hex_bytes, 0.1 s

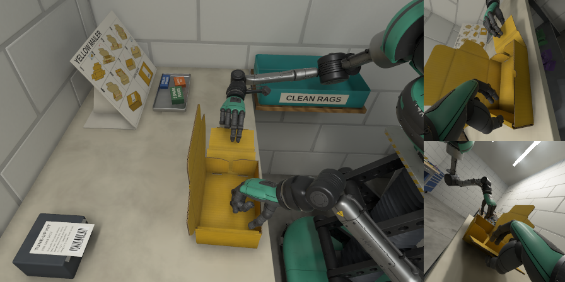R 84 601 641, -10 74 -66, -9 -67 -74, 30, tips 15 24 125, 23 69 125, 6 70 125, -10 40 66, -21 39 60. L 88 575 349, -36 91 -20, 56 4 -83, 34, tips 15 -22 124, 24 -71 125, 6 -71 125, -10 -40 66, -21 -39 59. Base. Camera 670, 1 69 72, 100 -2 0

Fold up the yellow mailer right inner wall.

800800800800800800AF98008008008008008008008008008008008008008008008398027E379B8846FAA56800800800800800800800800800800800800800800800800800800
